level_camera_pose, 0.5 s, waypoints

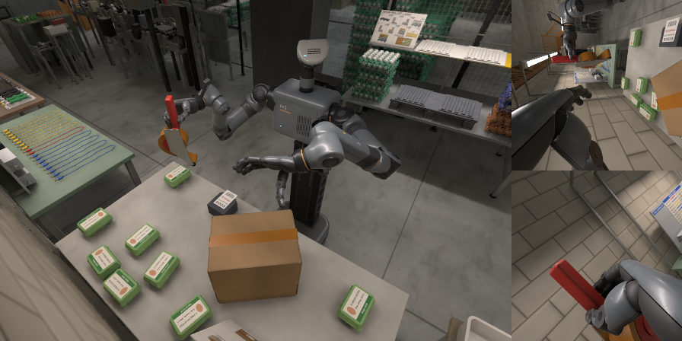R -315 515 836, -3 12 -99, -99 -13 1, 16, tips 16 30 123, 25 64 124, 6 63 125, -14 61 119. L -12 559 515, -60 62 -50, 68 8 -73, 96, tips 17 37 106, 32 -130 107, 6 -131 108, -21 -131 104. Base. Camera 1154, -2 68 73, 100 4 0
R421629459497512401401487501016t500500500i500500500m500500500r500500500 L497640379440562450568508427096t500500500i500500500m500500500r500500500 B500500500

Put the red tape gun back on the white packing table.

R399672474531507405405494469001t502525490i499484495m500494497r500497499 Lt500500499
